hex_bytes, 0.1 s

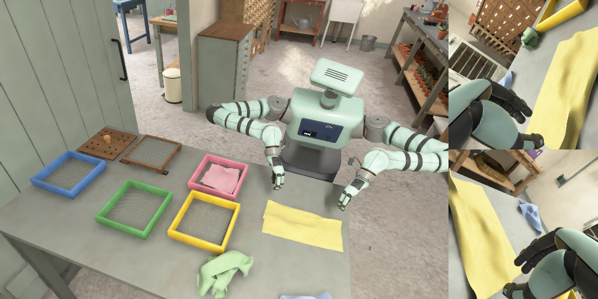R 237 752 715, -3 99 -17, 19 -16 -97, 24, tips 12 21 104, 18 58 106, 3 57 105. L 478 753 622, -8 99 -15, 74 15 65, 25, tips 13 -21 105, 18 -57 105, 4 -58 106. Base. Camera 858, 3 63 77, 100 -4 0

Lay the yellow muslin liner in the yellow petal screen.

7FC8197C486383B763B258008008008008008008008008007E37DD7C378E83B8A4B12800800800800800800800800800800800800
